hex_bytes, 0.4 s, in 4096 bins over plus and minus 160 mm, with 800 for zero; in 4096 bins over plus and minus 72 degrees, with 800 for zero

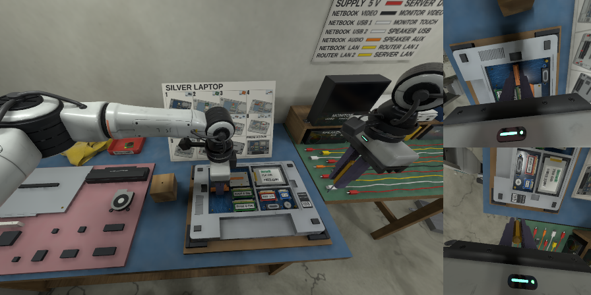R 315 371 247, 0 100 0, -6 0 100, 17. L -7 469 280, 0 100 0, -6 0 100, 13. Base. Head 0 45. Camera 1334, 0 71 71, 100 0 0

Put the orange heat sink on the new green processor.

800800800800800800FFF8017FC831800800800FF8800800800800800
